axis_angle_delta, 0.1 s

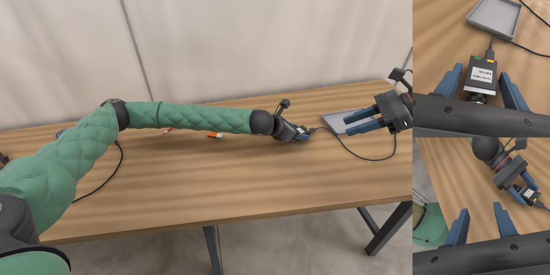R 808 -57 181, -32 74 -59, 91 40 1, 40. L 899 100 22, 74 -40 -53, -48 -88 0, 60. Camera 211 -117 607, 52 55 -65, 65 -75 -11

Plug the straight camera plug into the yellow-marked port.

left position: 0.0 0.0 0.0; rotation: 0.08 -0.99 0.09 0.1; gripper: 7.2
